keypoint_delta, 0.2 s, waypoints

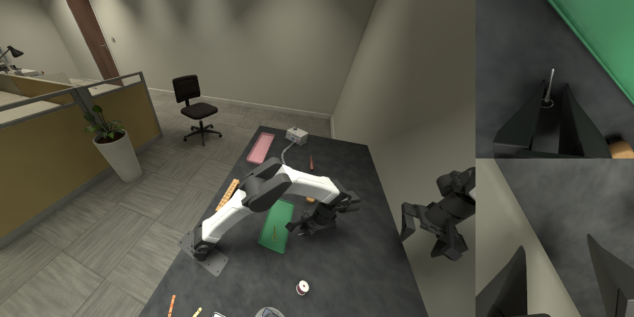R 551 530 224, -4 100 0, -85 -3 53, 75. L 263 644 333, 4 100 7, -19 -6 98, 24. Camera 657, 0 63 78, 100 0 0

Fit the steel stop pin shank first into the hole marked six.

R500500500 L500500500501500496499500504
